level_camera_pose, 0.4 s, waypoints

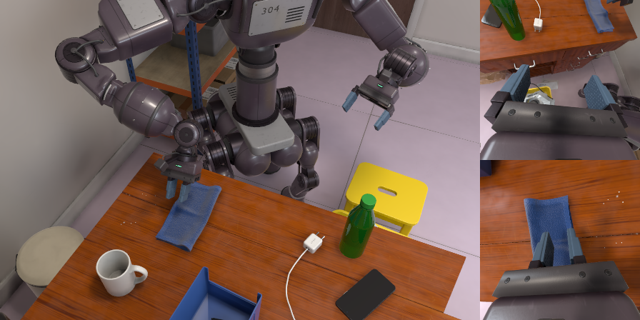R -169 915 716, -21 79 -58, -94 0 34, 26. L 340 780 891, -59 58 -56, -71 -3 71, 94. Camera 1760, 0 73 68, 100 0 0
R458729429479579442406500534026 L585695473441558444429497571094

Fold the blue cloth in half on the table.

R465708434481582447406500534085
